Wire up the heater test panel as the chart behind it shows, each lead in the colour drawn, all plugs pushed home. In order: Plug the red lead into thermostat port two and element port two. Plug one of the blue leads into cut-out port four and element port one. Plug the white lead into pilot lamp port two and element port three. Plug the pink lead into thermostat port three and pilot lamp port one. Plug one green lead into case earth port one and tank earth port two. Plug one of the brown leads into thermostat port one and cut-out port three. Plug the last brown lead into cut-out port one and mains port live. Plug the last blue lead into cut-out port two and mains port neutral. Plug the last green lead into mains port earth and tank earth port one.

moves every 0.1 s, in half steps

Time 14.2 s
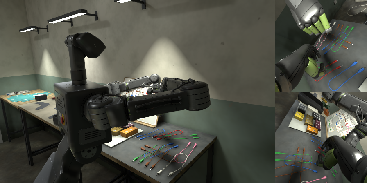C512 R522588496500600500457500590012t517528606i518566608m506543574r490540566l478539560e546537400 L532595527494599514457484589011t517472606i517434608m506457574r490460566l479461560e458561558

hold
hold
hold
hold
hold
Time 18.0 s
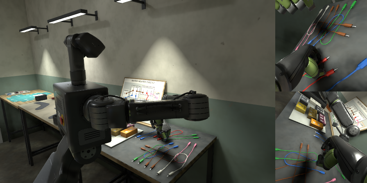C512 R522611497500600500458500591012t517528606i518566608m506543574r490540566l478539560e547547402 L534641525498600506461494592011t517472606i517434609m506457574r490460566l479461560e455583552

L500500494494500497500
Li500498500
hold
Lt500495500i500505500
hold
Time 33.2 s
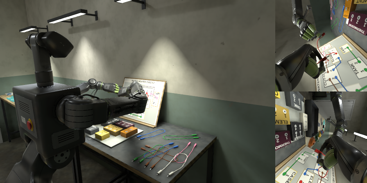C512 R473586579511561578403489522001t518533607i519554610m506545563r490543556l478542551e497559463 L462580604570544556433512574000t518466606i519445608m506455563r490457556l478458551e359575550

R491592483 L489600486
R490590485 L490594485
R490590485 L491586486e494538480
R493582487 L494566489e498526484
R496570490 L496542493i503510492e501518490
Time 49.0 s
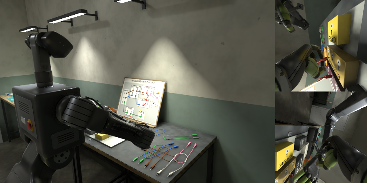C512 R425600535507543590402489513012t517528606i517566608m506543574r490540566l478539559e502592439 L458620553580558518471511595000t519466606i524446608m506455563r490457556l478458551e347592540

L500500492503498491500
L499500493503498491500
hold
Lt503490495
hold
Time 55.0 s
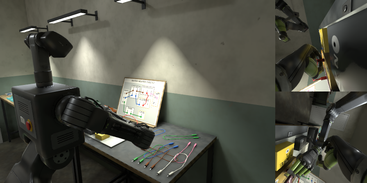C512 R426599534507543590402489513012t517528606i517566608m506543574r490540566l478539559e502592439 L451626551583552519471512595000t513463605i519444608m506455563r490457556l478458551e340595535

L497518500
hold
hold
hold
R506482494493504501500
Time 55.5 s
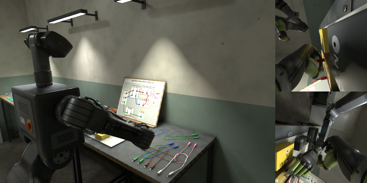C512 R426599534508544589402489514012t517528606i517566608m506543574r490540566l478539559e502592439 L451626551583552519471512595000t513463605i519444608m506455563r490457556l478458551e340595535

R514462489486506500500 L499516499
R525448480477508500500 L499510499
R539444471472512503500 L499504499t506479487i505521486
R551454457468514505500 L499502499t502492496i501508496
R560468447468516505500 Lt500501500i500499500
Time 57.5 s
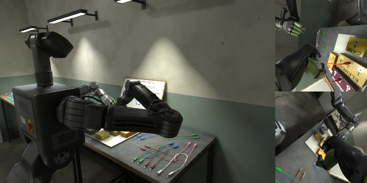C512 R476588493514596522416500554012t517528606i517566608m506543574r490540566l478539559e525564408 L458597545548586520463499593012t518472607i517434608m506456574r490460566l478461559e356576550

R499498499 L562476471496494535500
L568488468497492534500
L572494467497492534500
L573496468495492534500
L573498468495490534500
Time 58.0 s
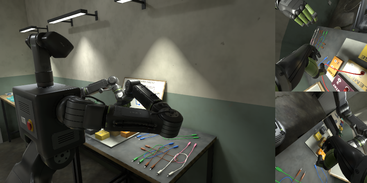C512 R476588493514596522416500554012t517528606i517566608m506543574r490540566l478539559e525564409 L475596538518597518458491591012t518472607i517434608m506456574r490460566l478461559e389568550

L569498470497490531500
L563498473497492528500
L548498480496492521500
L530498487499494513500
L511498494500498506500
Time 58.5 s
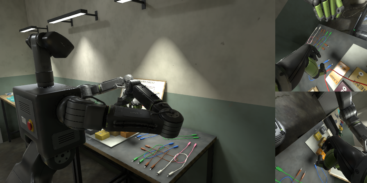C512 R476588493514596522416500554012t517528606i517566608m506543574r490540566l478539559e525564409 L490596531493599514455484588012t518472607i517434608m506456574r490460566l478461559e413561540

hold
hold
hold
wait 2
R497498500 L496498501
R496500501
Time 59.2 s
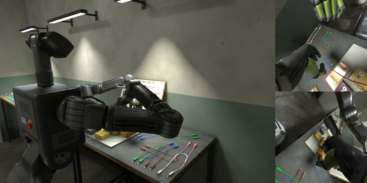C512 R476588493514596522416500554012t517528606i517566608m506543574r490540566l478539559e525564409 L490596531493599514455484588012t518472607i517434608m506456574r490460566l478461559e414560539

L496498501
hold
hold
hold
B503497500
B510488500
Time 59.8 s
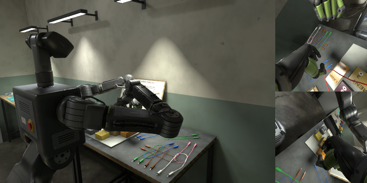C512 R476588493514596522416500554012t517528606i517566608m506543574r490540566l478539559e526564409 L490596532493599514455484588012t518472607i517434608m506456574r490460566l478461559e414560540

B519477500
B524471499
B521475499
B512486499
hold
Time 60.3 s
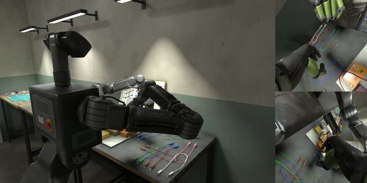C512 R495589492513597522416499555012t517528606i517566608m506543574r490540566l478539559e541564408 L509597530492599514455484588012t518472607i517434608m506456574r490460566l478461559e430560539

hold
hold
hold
hold
hold
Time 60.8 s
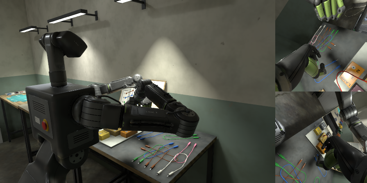C512 R490588492515596522416500555012t517528606i517566608m506543574r490540566l478539559e540564408 L504596531493599514455485588012t518472607i517434608m506456574r490460566l478461559e429560539

hold
hold
hold
R494508500 L496518499
R499518501 L499544499
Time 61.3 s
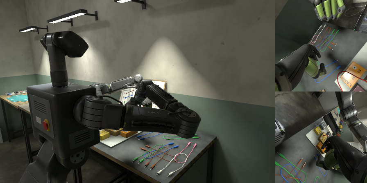C512 R491589492514596522416500555012t517528606i517566608m506543574r490540566l478539559e541564408 L505598531493599514455484588012t518472607i517434608m506456574r490460566l478461559e429561539

R500522500 L499574499
R499518501 L497594500
R497510500 L496600501
L496590501
L496570499
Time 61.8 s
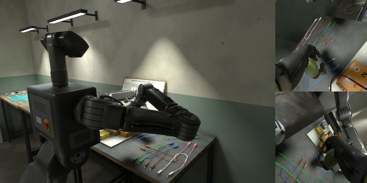C512 R491593493514596522416500555012t517528606i517566608m506543574r490540566l478539559e540567407 L505622531492599514455484588012t518472607i517434608m506456574r490460566l478461559e428573536

L496546499
L499520499
L499504499
hold
hold
hold
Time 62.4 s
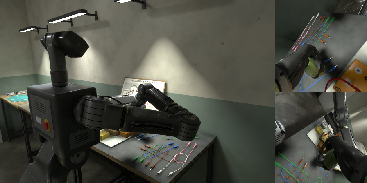C512 R491593493514596522416500555012t517528606i517566608m506543574r490540566l478539559e540567407 L505629531493599514455484588012t518472607i517434608m506456574r490460566l478461559e428577535

L499516499500502500500
L501534499499506499500
L503542497499506499500
L501542499500504500500e513508484
L499536499e511506489
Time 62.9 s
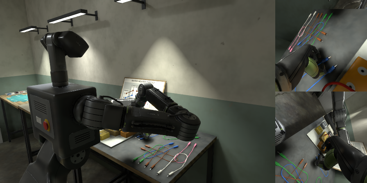C512 R491593493514596522416500555012t517528606i517566608m506543574r490540566l478539559e540567407 L506638530493599514458485590012t518472607i517434608m506456574r490460566l478461559e430579532

L497522500
L496510499
hold
hold
R497498500 L499498496499502499500
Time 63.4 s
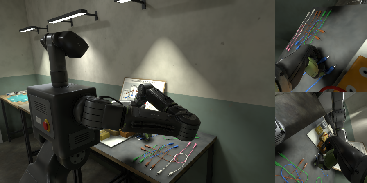C512 R491593493514596522416500555012t517528606i517566608m506543574r490540566l478539559e540567407 L506641530494599513458485590012t518472607i518435607m506456574r490460566l478461559e430580531

L500496492494502497500
L501496490490500496500
L501496493490500496500
L500498492491500494500
L500500492491500494500
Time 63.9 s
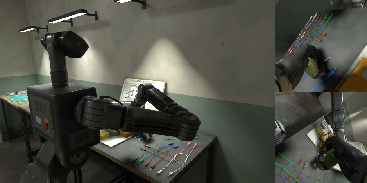C512 R491593493514596522416500555012t517528606i517566608m506543574r490540566l478539559e540567407 L507641528497600506459493591012t518473607i517434608m506456574r490460566l478461559e430581530

hold
hold
hold
Lt500495500i501505500
hold
Li501505500
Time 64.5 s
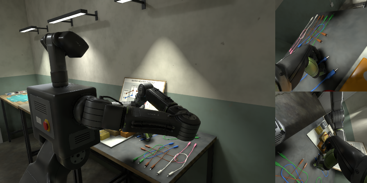C512 R491593493514596522416500555012t517528606i517566608m506543574r490540566l478539559e540567407 L507641527499600504458496591009t518470607i518436608m506456574r490460566l478461559e430582530

Lt500498500i500505500
Li500505500
Lt500498500i500505500
Lt500497500i501505500
Lt500500499i500501499
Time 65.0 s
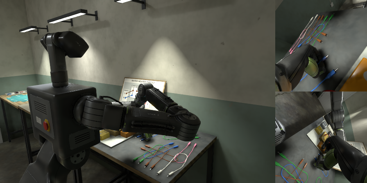C512 R491593492514596522416500555012t517528606i517566608m506543574r490540566l478539559e540567407 L507641527499600504458496591001t517467607i518443609m506456574r490460566l478461559e430582530

Lt500498498i500502498m500500499r500500499
Lt501496497i501504497m500500497r500500497l501500497
Lt501494497i501505497
Lt501496498m500500497r500500497
L497498497497500500500t500495498i501507497m500500497r500500497l501499498
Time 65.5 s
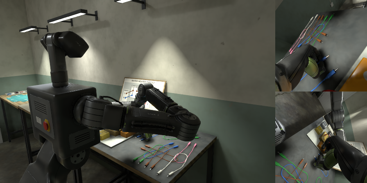C512 R491593493514596522416500555012t517528606i517566608m506543574r490540566l478539559e540567407 L507641527499600504458496591001t518466606i519444607m507456571r490460563l479461557e430582530

L499500496496500499500m500500497l501499498
L500502494496500499500m500500497r500500497l500500498
L499502496494500497500m500500497r500500497l500500498
L499504496
Lm500500497r500499498l500499498
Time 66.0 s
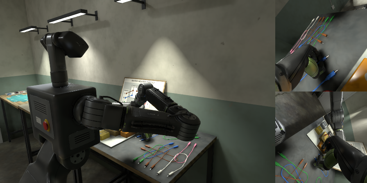C512 R491593493514596522416500555012t517528606i517566608m506543574r490540566l478539559e540567407 L508641526500600500458500591000t518466606i519445608m507456566r490460559l479460553e431582529

hold
hold
R510482498496498501500 L496482499500498497500t501492497i502508496m500499498r499499499l500499499
R525468497492498506500 L493456499503498494500
R554472494489498509500 L487424502504498490500t501490496i502510495r500499499l500499499
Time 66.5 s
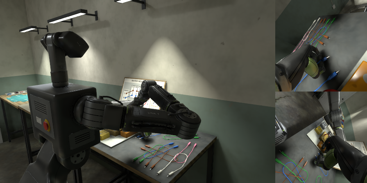C512 R496589492511598518416500554012t517528606i517566608m506543574r490540566l478539559e541565407 L507635526503600501458500591000t518465606i520445608m507455563r490459557l478458552e428582532

R581484489486498509500 L484402502506496489500i501510494r500499499
R595492486485496510500 L484392502506496489500e464466540
R600496486485496510500 L484392502506496489500e471460536
R596498488486498509500 L483392503506494486500
R586498489487498507500 L480392503505494483500
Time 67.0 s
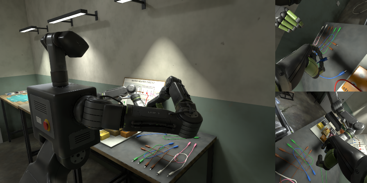C512 R522588489502600505414499552012t517528606i517566608m506543574r490540566l478539559e541563405 L504606528516598508453500588000t517465606i522445608m507455563r490458556l478458551e417574542

R565498491490498504500 L476392504508494480500
R541498495492498503500 L475392506513492479500
R518498498 L472392506514492477500t503491495r500499499
L472390506513492476500e463458523
L473392504513492479500
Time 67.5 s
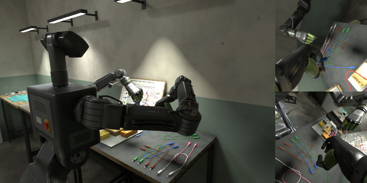C512 R530589488499600500414500550012t517528606i517566608m506543574r490540566l478539559e541562408 L499579530533592520447500585000t518465606i522445608m507455563r490457556l478458551e406565550

L476392504511492480500
R499498499 L479390504513494481500
L482392504511494483500
L484390502508494486500
L484396499508496489500
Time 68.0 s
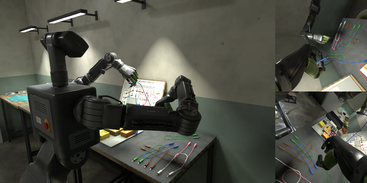C512 R530589488500600500414500550012t517528606i517566608m506543574r490540566l478539559e541562408 L493545531547582533442500581000t518465606i522445608m507455563r490457556l478458551e403552552

L484422482507496490500
L483454463506496491500
L483478452506498494500
L484492448504498496500
L487500448t503491496i499510493e501488499
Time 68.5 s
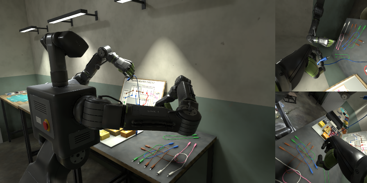C512 R530589488500600500414500550012t517528606i517566608m506543574r490540566l478539559e541562408 L490537520551577539439500579000t518465606i522445608m507455563r490457556l478458551e404545552

L490498448500500497500e506486497
L488498444
L488500438
L490500439
L490498442
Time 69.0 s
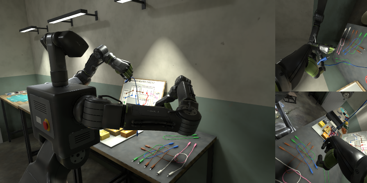C512 R530589488500600500414500550012t517528606i517566608m506543574r490540566l478539559e541561408 L488536505551576539439500579000t519465606i523445608m507455563r490457556l478458551e408541550

L490498448
L490498451
L491498463
L493498476
L496498487
